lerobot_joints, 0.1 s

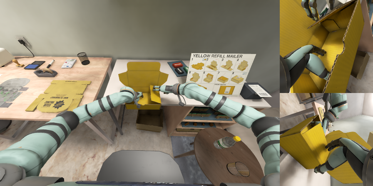R joints 43 55 -51 102 89 -30 -44, 521 -122 94, 53 21 -82, 10 94 31, 67, tips 12 0 105, 18 79 105, 3 79 105. L joints 46 28 -55 95 49 -75 59, 492 20 13, 2 -1 -100, -87 49 -2, 81, tips 13 9 103, 18 -89 104, 3 -91 105. Torso joints 308. Base. Head 1 47. Camera 103 1 573, 64 2 -77, 2 -100 0
{"right_j1.pos": 43.0, "right_j2.pos": 55.0, "right_j3.pos": -50.5, "right_j4.pos": 101.6, "right_j5.pos": 89.0, "right_j6.pos": -29.7, "right_j7.pos": -44.2, "right_grip.pos": 83, "right_thumb_x.pos": 12.3, "right_thumb_y.pos": -0.5, "right_thumb_z.pos": 104.8, "right_index_x.pos": 17.7, "right_index_y.pos": 79.1, "right_index_z.pos": 105.5, "right_middle_x.pos": 3.3, "right_middle_y.pos": 79.1, "right_middle_z.pos": 105.3, "left_j1.pos": 46.2, "left_j2.pos": 27.6, "left_j3.pos": -54.6, "left_j4.pos": 95.1, "left_j5.pos": 48.7, "left_j6.pos": -75.2, "left_j7.pos": 58.9, "left_grip.pos": 100, "left_thumb_x.pos": 13.2, "left_thumb_y.pos": 8.8, "left_thumb_z.pos": 102.8, "left_index_x.pos": 17.9, "left_index_y.pos": -89.3, "left_index_z.pos": 104.1, "left_middle_x.pos": 3.5, "left_middle_y.pos": -90.7, "left_middle_z.pos": 104.9, "t1.pos": 308.4, "forward.pos": 0.0, "left.pos": 0.0, "turn_left.pos": 0.0, "pan.pos": 1.4, "tilt.pos": 46.6}

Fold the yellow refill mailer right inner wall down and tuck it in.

{"right_j1.pos": 43.4, "right_j2.pos": 53.9, "right_j3.pos": -50.9, "right_j4.pos": 99.6, "right_j5.pos": 92.7, "right_j6.pos": -30.3, "right_j7.pos": -49.1, "right_grip.pos": 79, "right_thumb_x.pos": 12.3, "right_thumb_y.pos": 1.0, "right_thumb_z.pos": 104.8, "right_index_x.pos": 17.9, "right_index_y.pos": 76.9, "right_index_z.pos": 105.5, "right_middle_x.pos": 3.3, "right_middle_y.pos": 77.5, "right_middle_z.pos": 105.3, "left_j1.pos": 46.1, "left_j2.pos": 27.4, "left_j3.pos": -55.0, "left_j4.pos": 93.9, "left_j5.pos": 49.5, "left_j6.pos": -74.8, "left_j7.pos": 58.2, "left_grip.pos": 88, "left_thumb_x.pos": 12.4, "left_thumb_y.pos": 4.7, "left_thumb_z.pos": 102.8, "left_index_x.pos": 17.9, "left_index_y.pos": -89.4, "left_index_z.pos": 103.8, "left_middle_x.pos": 4.5, "left_middle_y.pos": -74.7, "left_middle_z.pos": 106.9, "t1.pos": 307.9, "forward.pos": 0.0, "left.pos": 0.0, "turn_left.pos": 0.0, "pan.pos": 1.4, "tilt.pos": 46.6}
